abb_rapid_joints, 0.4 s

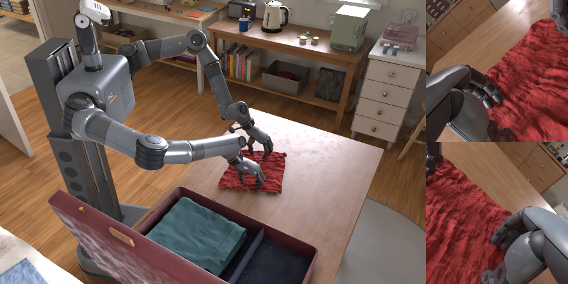R joints 76 37 -87 73 -127 50 -112, 649 -30 24, 0 0 -100, 100 4 1, 42, tips 17 18 123, 26 76 125, 6 76 124, -15 76 121. L joints 93 50 -130 91 30 -20 104, 665 155 24, 2 0 -100, -98 21 -2, 42, tips 17 -18 123, 26 -76 125, 6 -76 125, -15 -77 121. Torso joints 606. Base. Camera 727 -1081 1054, -17 77 -62, 98 20 -2
T_ROB_R: MoveAbsJ [76.5,37.2,-87.2,73.1,-127.1,50.4,-112.4], vmax, fine, tool0;
T_ROB_R: g_MoveTo 41.7;
T_ROB_R: Set_thumb [16.7,17.6,123.4];
T_ROB_R: Set_index [26.1,75.6,124.7];
T_ROB_R: Set_middle [5.6,76.0,124.4];
T_ROB_R: Set_ring [-15.2,76.3,121.1];
T_ROB_L: MoveAbsJ [92.6,49.9,-130.3,90.5,29.8,-20.3,103.8], vmax, fine, tool0;
T_ROB_L: g_MoveTo 41.7;
T_ROB_L: Set_thumb [17.0,-17.7,123.3];
T_ROB_L: Set_index [26.2,-75.8,124.6];
T_ROB_L: Set_middle [5.6,-76.0,124.7];
T_ROB_L: Set_ring [-15.3,-76.9,121.4];
Set_torso [606.5];
Set_base [0.0,0.0,0.0];

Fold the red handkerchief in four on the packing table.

T_ROB_R: MoveAbsJ [75.7,36.3,-87.6,71.9,-128.0,49.5,-112.0], vmax, fine, tool0;
T_ROB_R: Set_thumb [16.8,17.0,123.4];
T_ROB_R: Set_index [26.2,75.3,124.7];
T_ROB_R: Set_middle [5.6,75.9,124.4];
T_ROB_R: Set_ring [-15.4,76.6,121.0];
T_ROB_L: MoveAbsJ [89.3,50.0,-127.2,89.3,29.8,-21.2,101.4], vmax, fine, tool0;
T_ROB_L: g_MoveTo 41.5;
T_ROB_L: Set_thumb [17.1,-17.6,123.3];
T_ROB_L: Set_index [26.2,-75.5,124.6];
T_ROB_L: Set_middle [5.6,-75.5,124.2];
T_ROB_L: Set_ring [-15.5,-76.7,121.4];
